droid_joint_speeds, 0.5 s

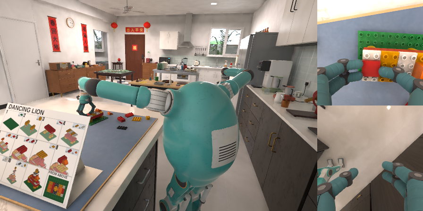R joints 78 105 -76 70 -72 88 -104, 362 -661 121, -1 -1 -100, -4 -100 1, 45, tips 0 -32 146, 12 30 146, -12 31 147. L joints 89 73 -83 57 -77 85 -57, 544 492 63, 0 -1 -100, 52 -86 0, 26, tips 0 23 129, 12 -20 130, -12 -20 130. Torso joints 478. Base. Camera -629 620 502, 82 -49 -31, -50 -86 4

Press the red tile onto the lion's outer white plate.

[0.00, 0.00, 0.00, 0.00, 0.00, 0.00, 0.00, 0.64, 0.000, 0.000, 0.000, 0.000, 0.000, 0.000, 0.000, 0.000, 0.000, 0.00, 0.00, 0.00, 0.00, 0.00, 0.00, 0.00, 0.64, 0.000, 0.020, 0.002, 0.000, -0.015, 0.000, 0.000, -0.015, 0.000, 0.000, 0.000, 0.000, 0.000]
